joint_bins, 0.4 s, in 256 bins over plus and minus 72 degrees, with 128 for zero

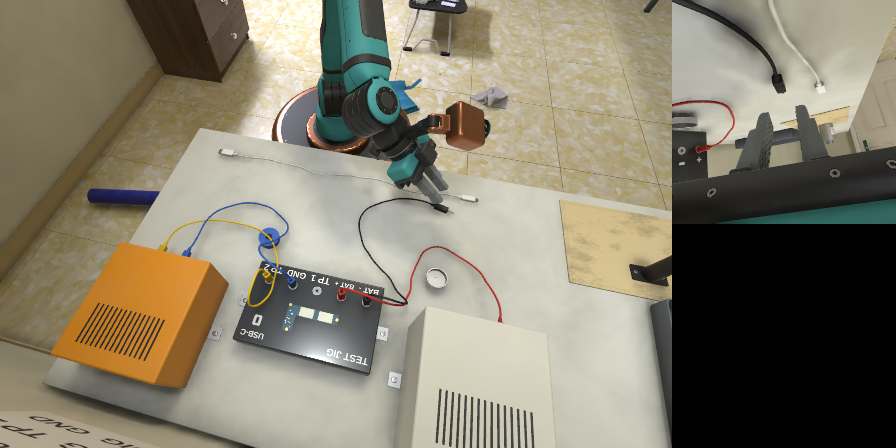R joints -21 -4 124 60 46 -95, 568 342 56, 17 73 -66, -97 22 0, 26. Camera 998 236 607, -48 -13 -87, -25 97 -1

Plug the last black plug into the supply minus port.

126 132 131 134 123 122 60
